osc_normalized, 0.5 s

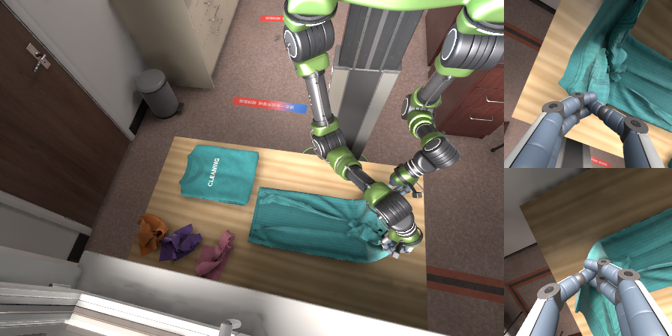R 565 153 992, 17 0 -99, -31 -95 -5, 0, tips 0 3 142, 12 3 144, -12 0 144. L 368 153 992, 17 -1 -98, 36 -93 8, 0, tips 0 6 142, 12 4 143, -12 0 146. Base. Camera 821 -155 2022, -41 -19 -89, -21 97 -11

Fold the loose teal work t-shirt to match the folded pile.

[-0.002, -0.009, -0.001, 0.005, -0.015, 0.000, 1.00, 0.000, 0.000, 0.000, 0.000, 0.000, 0.000, 0.000, 0.000, 0.000, -0.001, -0.010, 0.000, 0.005, 0.001, 0.001, 1.00, 0.000, 0.000, 0.000, 0.000, 0.000, 0.000, 0.000, 0.000, 0.000, -0.002, -0.564, -0.003]
